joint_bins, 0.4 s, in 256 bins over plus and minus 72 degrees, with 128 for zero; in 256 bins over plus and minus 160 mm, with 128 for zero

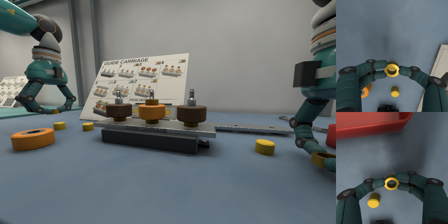R joints 116 69 -79 130 -80 84 85, 380 -139 11, -6 0 -100, -100 -1 6, 20, tips 0 -21 130, 12 14 130, -12 17 131. L joints 106 109 -79 107 -74 87 23, 428 455 46, -5 0 -100, 100 1 -5, 20, tips 0 21 129, 12 -16 130, -12 -17 131. Torso joints 370. Base. Camera 182 25 102, 95 27 -14, 27 -96 0

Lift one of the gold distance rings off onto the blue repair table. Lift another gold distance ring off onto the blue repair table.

126 128 127 129 125 127 128 10 128 128 128 128 128 128 128 128 128 118 130 123 114 128 118 109 11 128 128 128 128 128 128 128 128 128 128 128 128 128
